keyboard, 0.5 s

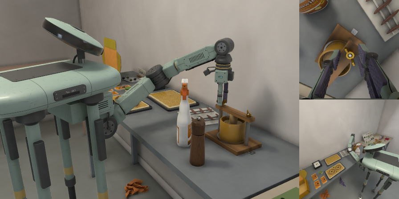R 314 445 1230, 0 100 0, 43 0 90, 38. Base. Camera 621, -1 33 94, 100 3 0

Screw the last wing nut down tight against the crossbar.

> w1 z15
